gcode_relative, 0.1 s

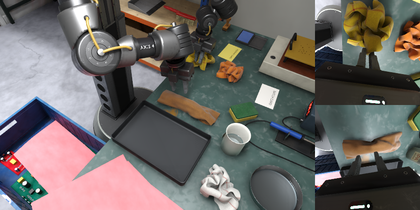R 385 -113 105, 17 7 -98, 97 16 18, 39. L 345 131 56, 0 0 -100, 100 -1 0, 10. Base. Camera 637 -634 741, -35 51 -79, 83 56 0

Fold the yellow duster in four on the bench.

T1 G91 G1 X-1.3 Y-0.2 Z0.5 A0.9 B0.3 C-0.3 S39.0
T2 G91 G1 X0.8 Y0.7 Z9.7 A0.0 B0.0 C0.0 S6.4
